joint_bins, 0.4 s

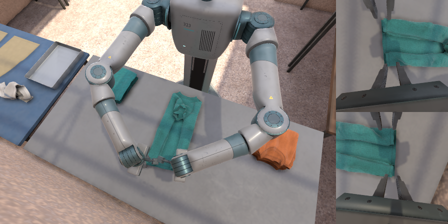R joints 91 14 -105 63 101 -78 -43, 727 -87 72, -7 3 -100, 100 0 -7, 31. L joints 88 18 -98 72 98 -82 -25, 687 79 75, -11 -7 -99, -97 -21 12, 31. Torso joints 694. Base. Camera 793 110 979, -37 -18 -91, -32 95 -6

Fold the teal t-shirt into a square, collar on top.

121 125 129 120 126 129 113 62 121 122 127 119 121 132 110 62 128 128 128 128
